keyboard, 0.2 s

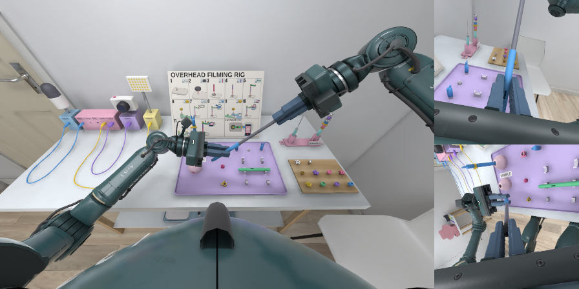R 162 221 312, -70 71 0, 71 70 2, 7. L 28 353 311, 98 19 0, 0 1 -100, 10. Base. Head 0 46. Camera 492, 0 72 70, 100 0 0

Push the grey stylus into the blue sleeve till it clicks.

R> a1 f2 s1 k2 e2 x7 L> w1 x1
